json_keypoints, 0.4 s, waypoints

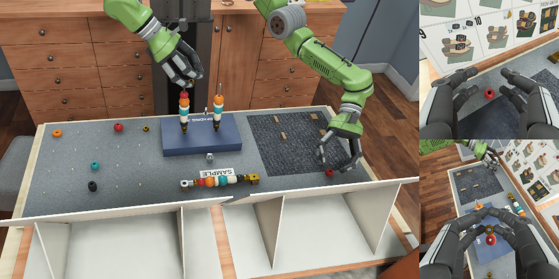R 525 -23 250, 24 66 -71, 94 -34 0, 0, tips 18 -8 146, 18 5 146, -18 15 147, -18 -15 147. L 717 355 63, 71 -41 -57, -50 -86 0, 38, tips 18 27 147, 18 -27 146, -18 -27 146, -18 27 147. Base. Camera 1249 -132 757, -69 16 -71, 16 99 6
{"right": {"points": [496.5, -102.4, 335.3, 516.0, -19.2, 250.5, 534.8, -26.0, 250.4], "thumb": [18.4, -7.7, 146.0], "index": [18.4, 5.4, 145.6], "middle": [-18.4, 14.9, 146.7], "ring": [-18.4, -14.7, 146.5]}, "left": {"points": [632.3, 404.9, 131.8, 703.0, 330.5, 63.2, 731.9, 380.2, 63.2], "thumb": [18.4, 26.8, 146.6], "index": [18.4, -26.7, 146.5], "middle": [-18.4, -26.9, 146.4], "ring": [-18.4, 27.1, 146.6]}, "base": [0.0, 0.0, 0.000]}

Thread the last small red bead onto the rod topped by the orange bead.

{"right": {"points": [494.9, -106.4, 334.7, 514.4, -23.1, 250.0, 533.2, -30.0, 249.9], "thumb": [18.4, -5.4, 145.0], "index": [18.4, 1.4, 144.6], "middle": [-18.4, 9.1, 144.9], "ring": [-18.4, -9.8, 144.4]}, "left": {"points": [631.8, 405.4, 127.8, 704.0, 333.5, 59.3, 729.9, 378.0, 59.2], "thumb": [18.4, 21.8, 146.6], "index": [18.4, -21.7, 146.5], "middle": [-18.4, -22.9, 146.4], "ring": [-18.4, 22.1, 146.6]}}
